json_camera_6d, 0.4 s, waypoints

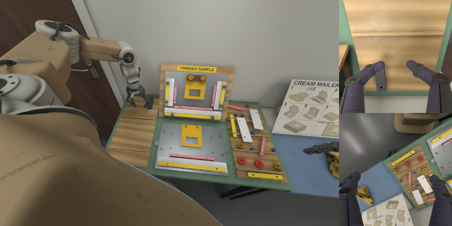R 429 137 319, 0 61 79, -77 -51 40, 126, tips 0 -74 146, 0 74 147. L -170 -44 754, 1 62 78, -100 -5 6, 40, tips 0 29 145, 0 -28 146. Base. Head 40 52. Camera 630, 0 -61 -79
{"right": {"position": [0.429, 0.137, 0.319], "rotation": [-0.643, 0.604, -0.471, -0.766, -0.507, 0.395], "gripper": 0.126, "thumb": [0.000, -0.074, 0.146], "index": [0.000, 0.074, 0.147]}, "left": {"position": [-0.170, -0.044, 0.754], "rotation": [-0.077, 0.782, -0.618, -0.997, -0.055, 0.055], "gripper": 0.040, "thumb": [0.000, 0.029, 0.145], "index": [0.000, -0.028, 0.146]}, "base": [0.000, 0.000, 0.000], "head": [0.698, 0.908]}

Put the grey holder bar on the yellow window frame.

{"right": {"position": [0.430, 0.137, 0.319], "rotation": [-0.643, 0.604, -0.471, -0.766, -0.507, 0.395], "gripper": 0.126, "thumb": [0.000, -0.074, 0.146], "index": [0.000, 0.074, 0.147]}, "left": {"position": [-0.119, -0.099, 0.807], "rotation": [-0.084, 0.788, -0.610, -0.996, -0.064, 0.055], "gripper": 0.040, "thumb": [0.000, 0.029, 0.145], "index": [0.000, -0.028, 0.146]}, "base": [0.000, 0.000, 0.001], "head": [0.698, 0.908]}
